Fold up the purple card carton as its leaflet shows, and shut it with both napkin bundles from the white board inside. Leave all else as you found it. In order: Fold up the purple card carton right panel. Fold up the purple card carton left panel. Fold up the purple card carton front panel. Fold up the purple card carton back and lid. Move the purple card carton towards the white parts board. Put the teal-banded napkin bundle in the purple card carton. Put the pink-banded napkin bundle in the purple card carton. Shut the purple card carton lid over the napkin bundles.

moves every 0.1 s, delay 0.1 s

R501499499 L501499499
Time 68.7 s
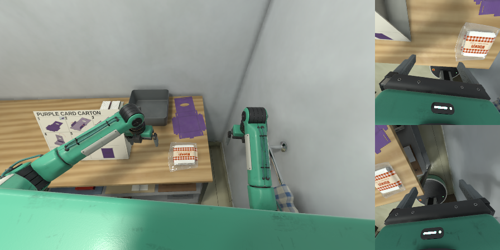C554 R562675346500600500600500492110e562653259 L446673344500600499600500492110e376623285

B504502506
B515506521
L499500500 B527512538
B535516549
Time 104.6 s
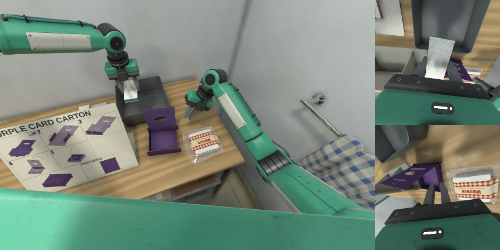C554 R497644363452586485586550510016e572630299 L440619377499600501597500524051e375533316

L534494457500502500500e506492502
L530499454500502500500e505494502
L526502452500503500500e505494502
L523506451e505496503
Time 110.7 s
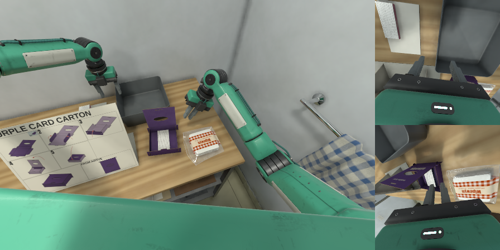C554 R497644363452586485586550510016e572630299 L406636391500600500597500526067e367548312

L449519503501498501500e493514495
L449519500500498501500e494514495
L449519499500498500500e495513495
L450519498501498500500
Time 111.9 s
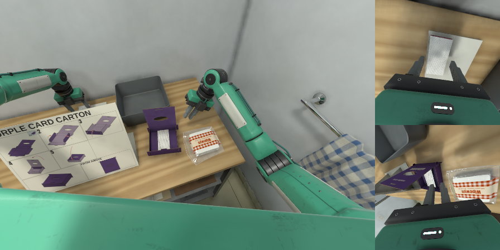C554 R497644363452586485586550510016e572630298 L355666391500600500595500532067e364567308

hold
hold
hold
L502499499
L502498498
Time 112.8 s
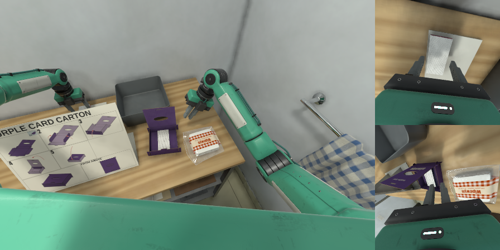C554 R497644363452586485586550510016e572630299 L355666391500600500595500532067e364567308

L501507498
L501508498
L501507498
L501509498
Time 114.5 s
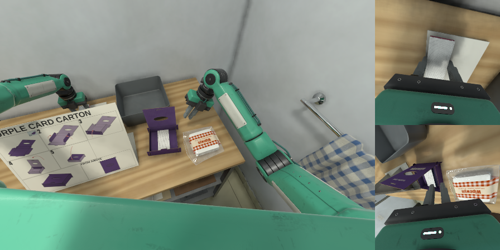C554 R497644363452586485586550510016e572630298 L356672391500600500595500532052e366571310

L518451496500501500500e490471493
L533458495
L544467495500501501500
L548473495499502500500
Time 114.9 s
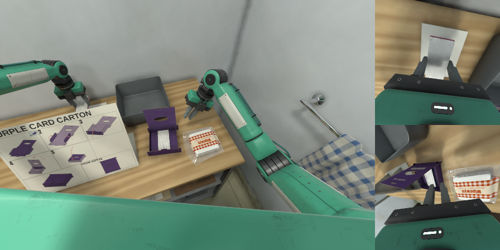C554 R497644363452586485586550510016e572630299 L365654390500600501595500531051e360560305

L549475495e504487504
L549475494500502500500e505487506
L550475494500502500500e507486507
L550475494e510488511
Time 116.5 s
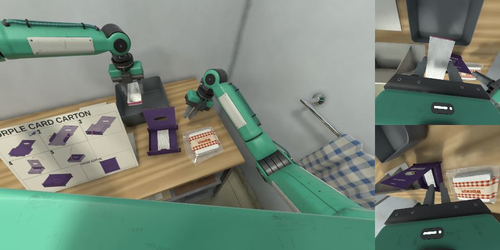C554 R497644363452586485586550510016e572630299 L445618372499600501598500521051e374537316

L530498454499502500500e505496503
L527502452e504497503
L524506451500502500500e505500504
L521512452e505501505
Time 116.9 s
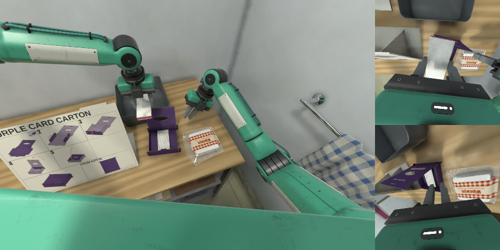C554 R497644363452586485586550510016e572630299 L458618350500600500598500518051e376534317

L518525466500502500500e511509511
L517539482499502500500e517518517
L514548498499502500500e519525519
L511550509500502500500e519527518
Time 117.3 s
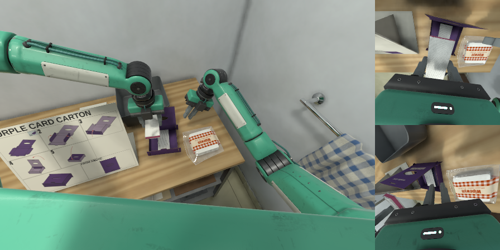C554 R497644364452586485586550510016e572630299 L465630341499600499599501515051e380538322

L508550513e519529516
L506550513501501499500e517529513
L505547511
L504540510
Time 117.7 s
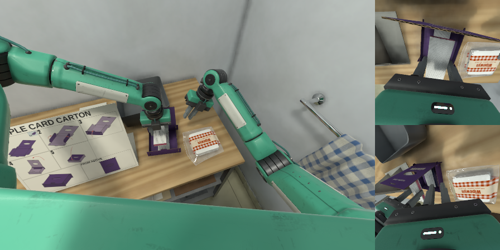C554 R497644363452586485586550510016e572630299 L468652345500600499599500514051e388550328

L502523506
L501507502
hold
hold
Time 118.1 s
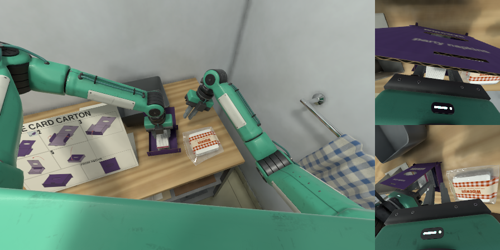C554 R497644363452586485586550510016e572630298 L469661348500600500599500514051e391557330

hold
hold
L500499499
L499499499
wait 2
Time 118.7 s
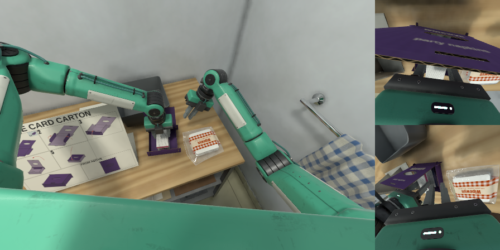C554 R497644363452586485586550510016e572630298 L468661348500600500599500514051e391557330

L501499499
L501500500
L501504502
L501509503
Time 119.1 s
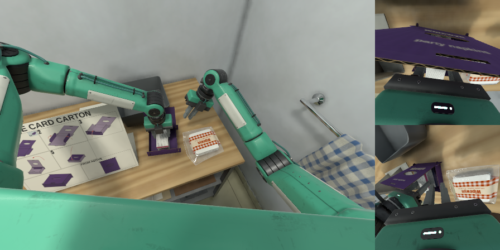C554 R497644363452586485586550510016e572630299 L468661348500600500599500514051e391557330

L501516502
L501521500
L500518499e507510503
L501511499
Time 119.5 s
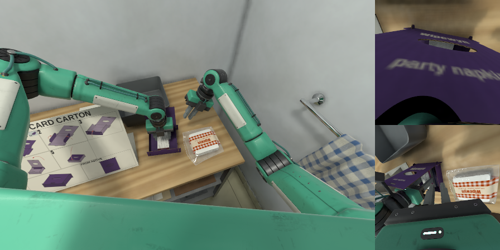C554 R497644363452586485586550510016e572630298 L468669349500600500599500514051e393561331

L501504499
hold
hold
R495495508500500501484 L500501499500500500516
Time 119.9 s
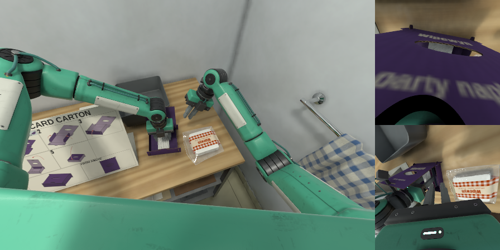C554 R497644363452586485586550510016e572630299 L469670349500600500599500513051e394562332

R489490516 L500497499
R486487519500500501500 L500480498
R486487518500500502500 L500464494502500500500
R485487516500500502500 L502466480506499498500
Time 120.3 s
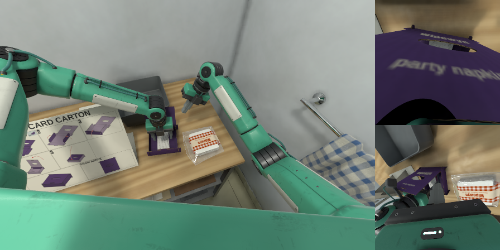C554 R492640370451586485585551510000e567626303 L468665349500600500599500514067e393560330

R482488514500500502500 L503479466511499496500e485490492
R479489509 L502492458513499495500e485501492
R477491504500501502500e490492506 L502501457514499494500e487514492
R476493497e483495503 L502514465512499494500
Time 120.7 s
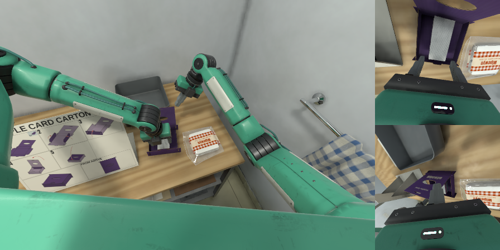C554 R484635376449584484584553510000e560619309 L469658335506599516599492514067e386556328

R476495492500500502500 L503524477510500495500
R475496488 L501532493
R479499484500500501500 L500533503502500499500e500530496
R490501470501500501500 L500520506503499500500e498523495
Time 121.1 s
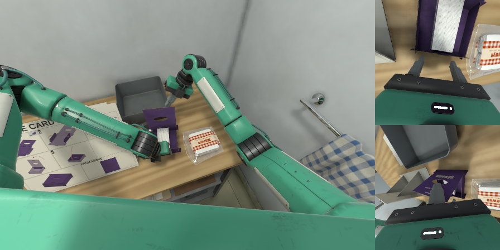C554 R473634372447583484583555509000e554619309 L470669328512596527598484513067e384568325

R503507455502501501500 L500507503505499501500e495518494
R509515449502501501500 L501499501506499501500e498512496
R508522452502501501500 L501499499506499501500
R506528462502500500500 L501500499506499501500
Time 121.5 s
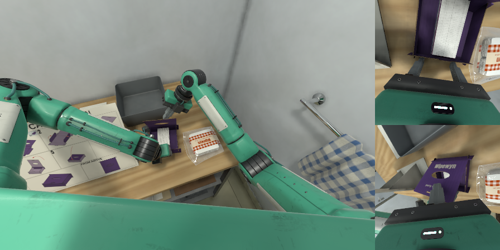C554 R473639355445583487582556510000e557631299 L469672330510594534598484514067e383576324

R505532470502500500500 L500501500506499501500
R504534478 L500500500505500500500
R503534482501500501500 L501499497502500500500
R502530488502500500500 L501496485496500500500
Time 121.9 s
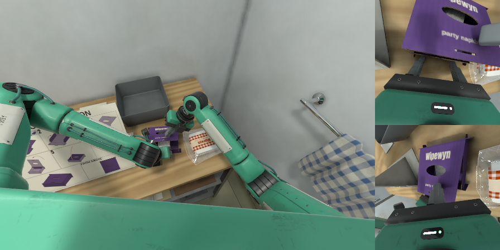C554 R475652343445583490582556511000e563641286 L469673330510591541598484513067e384579323

R502526493502501500500 L502493474490501499500e498493500
R502520497 L502489470487502498500e495485501
R501515498 L501485472487502499500
R501508500 L501479473486503499500
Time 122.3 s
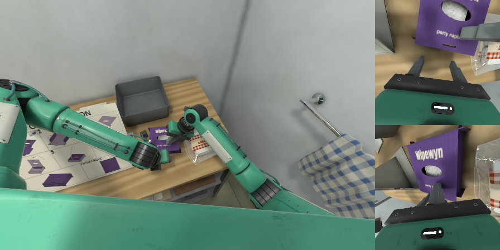C554 R475663341445583492582556511000e566645279 L470669320512595527598484514067e382577323

R501501500501500500500 L502476473487503498500
R501489500 L502484483492501499500
R501477499
R501479500
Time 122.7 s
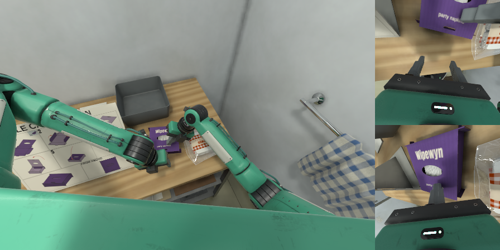C554 R475661341445583493582556512000e566645279 L470662312514598513598484514067e380571322

R501491499 L501499499
hold
hold
hold
hold
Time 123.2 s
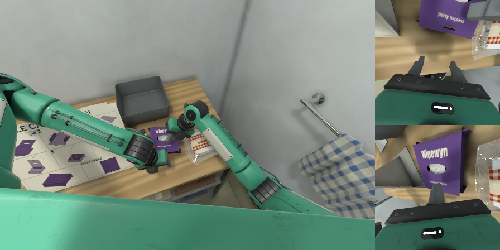C554 R475658341445583493582556512000e566644281 L470662311514598513598484514067e380571322

R507487503499500499540
R515475507498499498540
R523473512497499497540
R528479515496499497530
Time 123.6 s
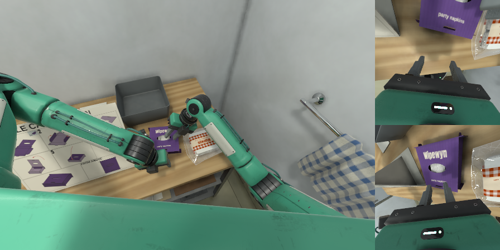C554 R479651343446584491583554511041e566642284 L470662312514598513598484514067e380571322

R531482517496498496500
R529484516497498496500e516482522
R518489509498499497500e513486516
hold
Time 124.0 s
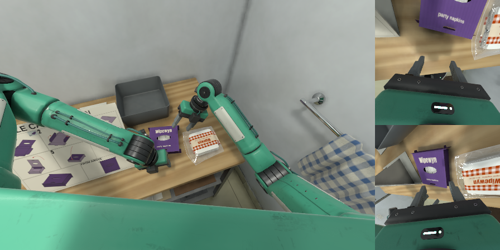C554 R491644350451586485586550510060e572636292 L470662311514598513598485514067e380571322

hold
R500499499
hold
hold
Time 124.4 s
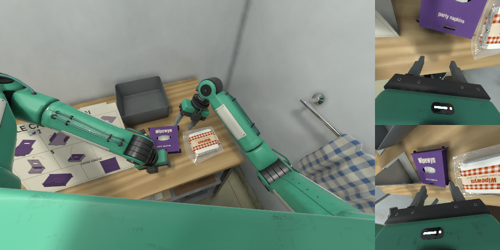C554 R492644350452586485586550510060e573634293 L470662311514598513598484514067e380571322

hold
hold
hold
hold
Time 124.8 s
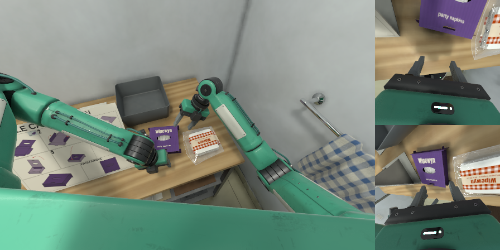C554 R492644350452586485586550510060e573634293 L470662311514598513598485514067e380571322

hold
hold
hold
hold
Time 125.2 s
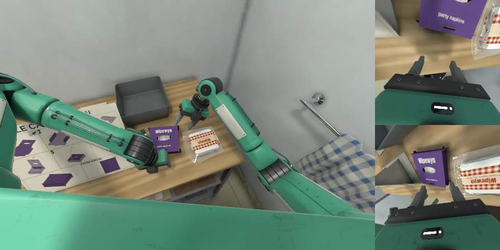C554 R492644350452586485586550510060e573634293 L470662311514598513598485514067e380571322

done
